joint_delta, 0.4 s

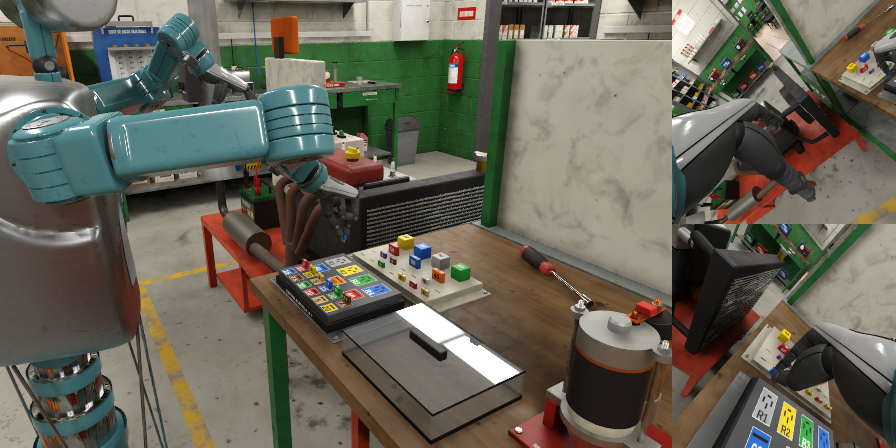R joints 108 30 -113 108 -133 67 -85, 558 -112 92, 9 0 -100, 100 -3 9, 0, tips 15 40 124, 16 55 126, 7 45 63. L joints 98 47 -56 128 73 -109 71, 442 187 287, 0 0 -100, -100 0 0, 96, tips 15 12 123, 21 -106 124, 4 -106 125. Torso joints 286. Base. Camera 72 -958 480, 45 82 -36, 87 -49 -2

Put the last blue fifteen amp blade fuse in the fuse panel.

R502551491721449638637500t502514495i502486495m500500500 L500500500500499500500500 B500500500
